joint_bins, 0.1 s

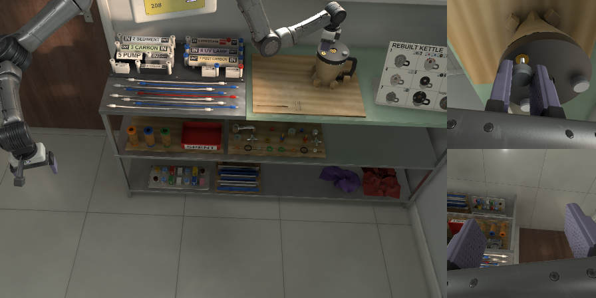R joints 33 62 -36 82 67 -87 8, 490 -539 364, 0 0 -100, 0 -100 0, 94. L joints 4 17 98 89 -6 -105 136, 11 690 243, 0 0 -100, -82 57 0, 23. Torso joints 694. Base. Camera 1325 -182 1456, -57 17 -80, 26 97 2

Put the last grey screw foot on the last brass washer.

128 128 128 128 128 128 128 255 128 128 128 128 128 128 128 54 128 128 128 128
